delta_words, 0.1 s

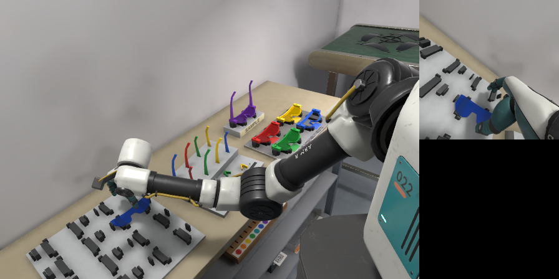R -305 618 628, 0 100 0, -75 0 66, 81, tips 15 -1 124, 24 95 126, 6 97 125, -10 40 66, -22 39 60. Base. Camera 697, -5 56 82, 100 9 0

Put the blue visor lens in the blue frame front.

R down 4 close 18t500512500i500490499m500488500r500500500l500500500 B500500500
